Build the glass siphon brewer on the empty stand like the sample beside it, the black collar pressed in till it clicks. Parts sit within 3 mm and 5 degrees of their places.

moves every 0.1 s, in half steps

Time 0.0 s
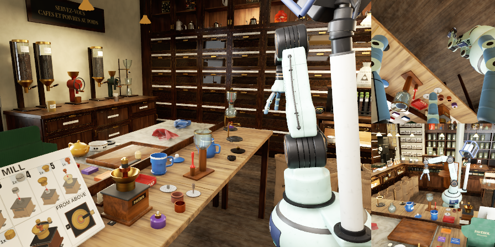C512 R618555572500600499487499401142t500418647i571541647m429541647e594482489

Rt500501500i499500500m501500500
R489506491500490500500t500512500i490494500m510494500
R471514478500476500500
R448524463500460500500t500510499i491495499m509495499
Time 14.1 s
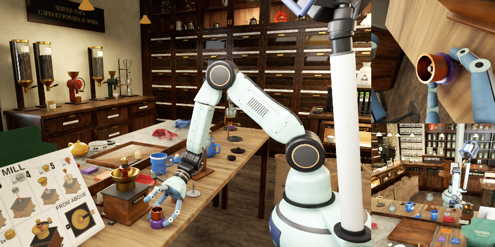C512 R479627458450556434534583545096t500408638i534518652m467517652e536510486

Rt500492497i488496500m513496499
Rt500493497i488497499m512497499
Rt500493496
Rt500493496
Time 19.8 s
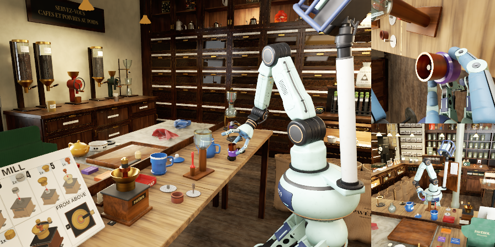C512 R567608594437569465561572534104t500395632i534517653m467517653e609489572

B483459515
B483459515
B483459514
B483460514
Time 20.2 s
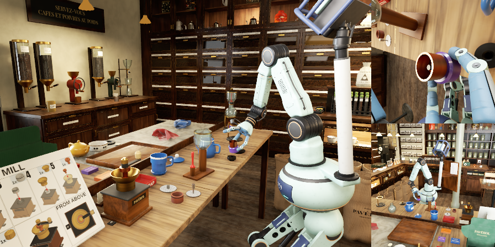C512 R570608610439569462559572536104t500395632i534517653m467517653e614489589

B483460514
B484460515
B484460515
B484462514
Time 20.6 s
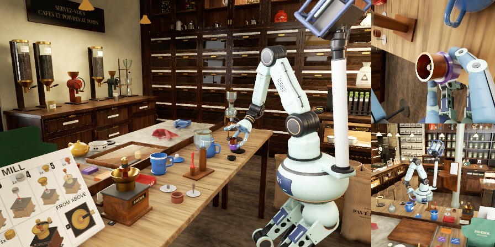C512 R573608625441569459557572539104t500395632i534517653m467517653e617489606

B484462513
B485464513
B485464513
B486465512
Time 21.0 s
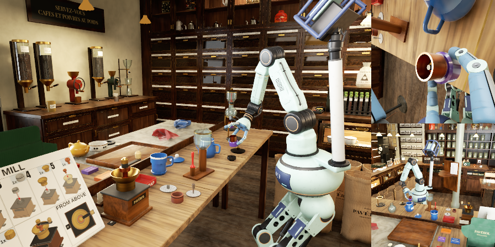C512 R575608639442569457556572541104t500395632i534517653m467517653e620489622

B486467512
B487469512
B488470511
B488472510
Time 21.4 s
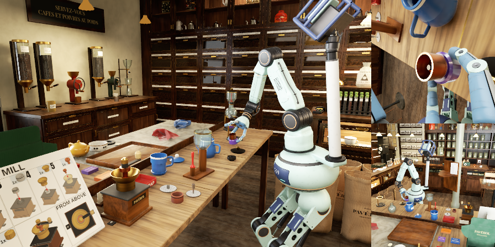C512 R576608651444569455554572543104t500395632i534517653m467517653e622489636

B489473509
B489475509
B490476509
B491478508
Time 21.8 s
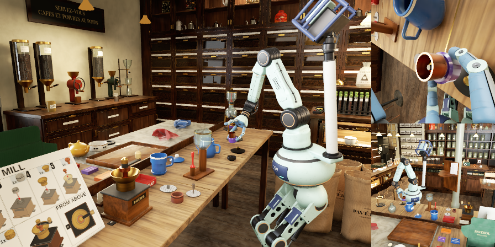C512 R577608660445569454553572544104t500395632i534517653m467517653e623489647

B492481507
B492483506
B493485506
B494486505
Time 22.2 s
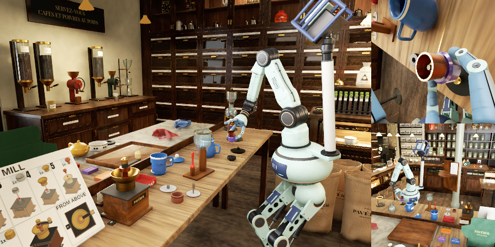C512 R578608667446569453552572545104t500395632i534517653m467517653e624489655

B496489504
B497491503
R499498497 B497493502
B498495502
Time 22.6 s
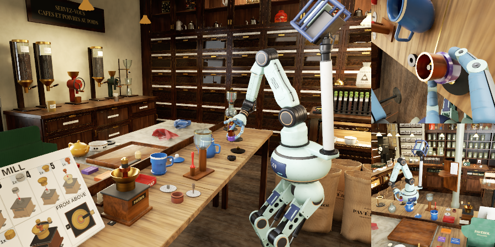C512 R577608670446569452552572546104t500395632i534517653m467517653e624489659

hold
hold
hold
hold
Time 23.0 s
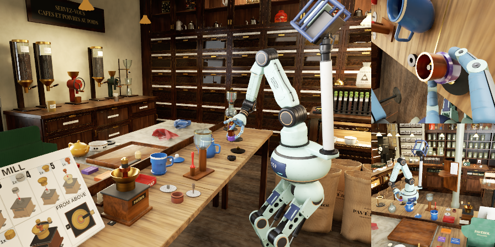C512 R577608670446569452552572546104t500395632i534517653m467517653e624489660

hold
R511502518500504500500
R524506537500508500500
R539510560501514503500
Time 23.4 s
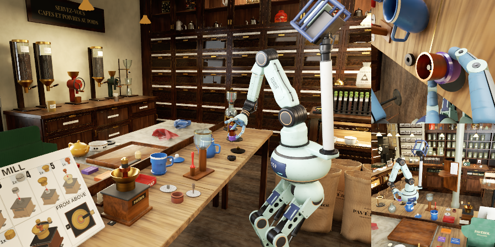C512 R581609676444569454553572544104t500395632i534517653m467517653e625489662

R549512575501518503500
R556514583501520503500
R556514583501520503500
R555514585501520503500
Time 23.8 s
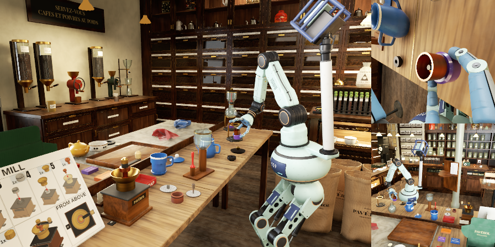C512 R592612694436567463557574535104t500395632i534517653m467517653e631493674

R555514588499520502500
R555514585498520503500
R556514586500520504500
R555514585499518506500
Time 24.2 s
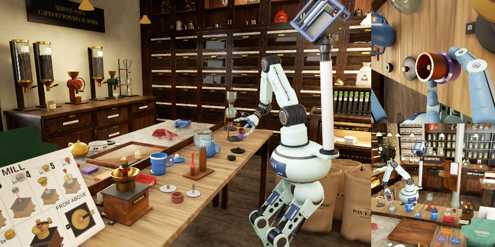C512 R604615713429565472559576526104t500395632i534517653m467517653e639498687

R555516585499518506500
R556516586497520505500
R556514586497520505500
R553514584498520508500
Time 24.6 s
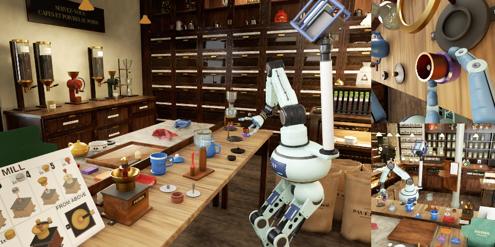C512 R616618732423561481559580516104t500395632i534517653m467517653e650506698

R550514580498518508500
R543510569498514508500
R533508554499512506500
R505506531
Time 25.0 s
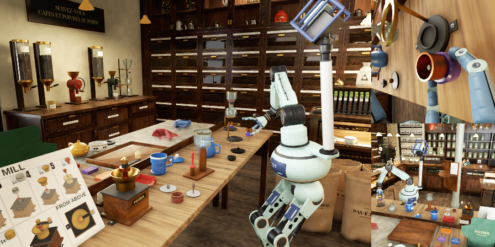C512 R624620746418556488555583508104t500395632i534517653m467517653e658514706

R478502510500504500500
R464500498
R468500495
R484500495
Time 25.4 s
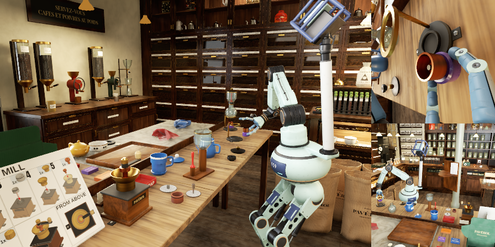C512 R618621746418556488556583508104t500395632i534517653m467517653e655514706

hold
R500498500
hold
R496498500
R481498496501500503500
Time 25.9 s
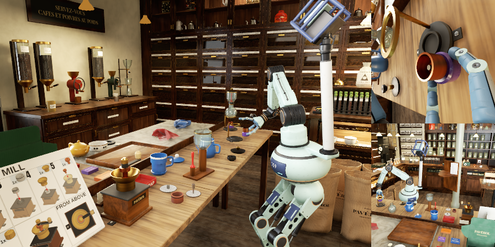C512 R618621746418556489556583508104t500395632i534517653m467517653e654514706

R466498491
R455498490
R450498490
R449500491
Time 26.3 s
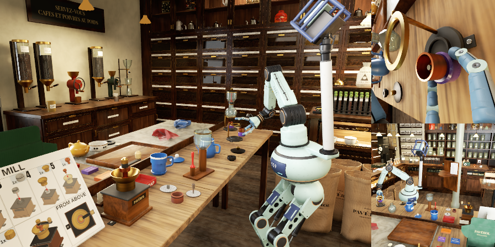C512 R609620744417555489555583508104t500395632i534517653m467517653e649513705

R451500492
R451500492
R456500493
R470508496
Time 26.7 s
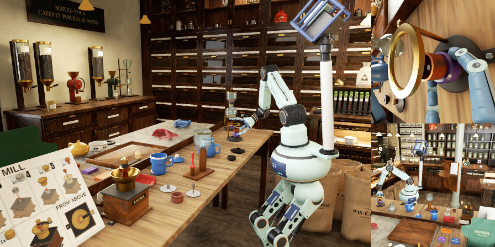C512 R598620742418555489555583508104t500395632i534517653m467517653e642512703

R487516499
R496520500
R500516500
R500510500
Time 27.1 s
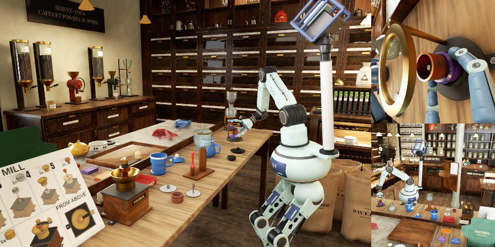C512 R596624742417555489555583508104t500395632i534517653m467517653e641515705

hold
hold
hold
Rt500495497i508505499m492506499
Ri506505498m494505498
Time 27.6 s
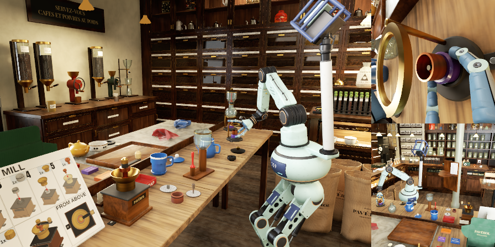C512 R596625742417555489555583508110t500392630i536519653m465518653e641515705

Rt500495496i506505498m494505498
Rt500494494i506505497m494504497
Ri506504497m494504497
Ri505504497m495504497
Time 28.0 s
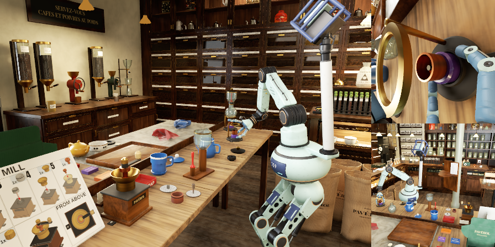C512 R596625742417555489555583508123t500389628i543524650m458523649e641515705

Ri502502497m497502497
Rm499501498
hold
Ri500500499
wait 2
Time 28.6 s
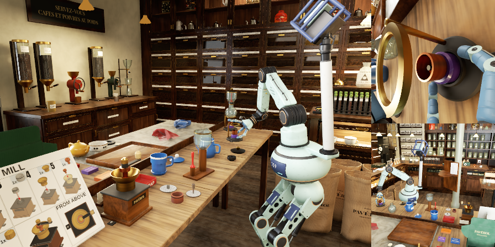C512 R596625742417555489555583508126t500389628i544525647m457525647e641515705

R520492502
R544482505
R565466508
R575454511
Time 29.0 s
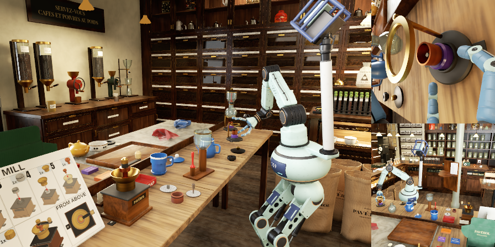C512 R606619743417555489555583508126t500389628i544525647m456525647e646513704

R570450511
R556454507
R538466506
R526476506
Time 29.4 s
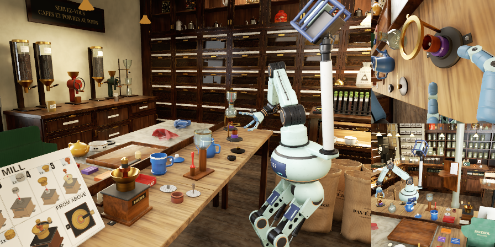C512 R617611745417555489555583508126t500388628i544525646m456525647e654508701

R512488503
hold
hold
hold
Rt500526517i493496500m506497500
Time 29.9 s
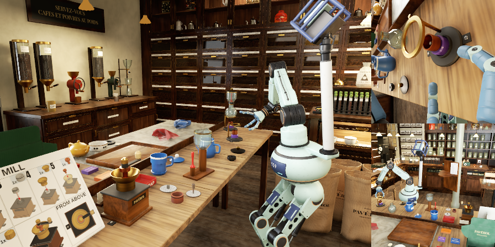C512 R618610745417555489555583508125t500389628i544525646m457525647e655507700

Rt500524516
Rt500525514i495497500
Rt500524509
Rt500522507
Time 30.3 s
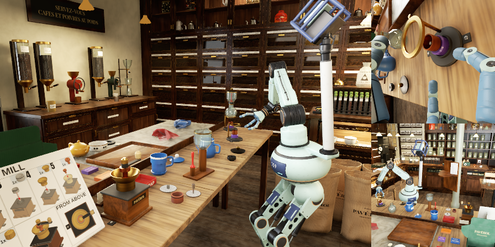C512 R618610745417555489555583508093t500425648i538522647m462522647e655507700

Rt500518504
Rt500514501
Rt500512500
Rt500512499
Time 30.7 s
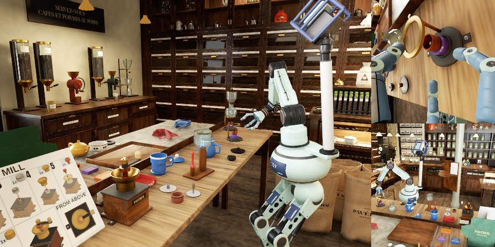C512 R618610745417555489555583508080t500444650i538522647m462522647e655507700

Rt500511498
Rt500510497
Rt500507498
R500496500i498499500m502499500
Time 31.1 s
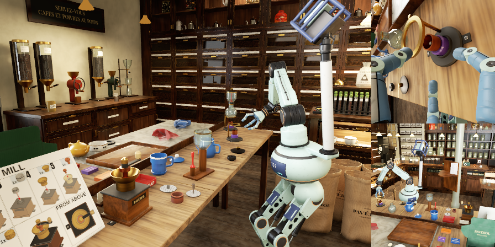C512 R618610745417555489555583508072t500456647i538522647m462522647e655507700

R498476499t500504499i495497499m505497499
R497452494502500501500t500509498i489493498m512493497
R486432476506498497500t500501500i501500500m499500500
R472424456510494492500i504502501m496502501
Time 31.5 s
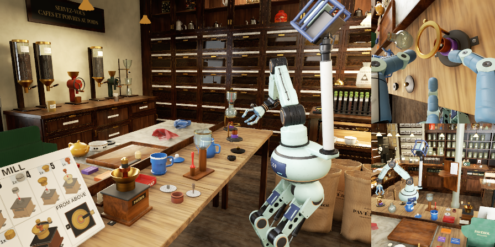C512 R616598742419557490556582511061t500460646i533519646m467518646e653501693

R458438434514490485500
R448464419517486480500
R441488410518484481500m499501500
R441504407518484481500
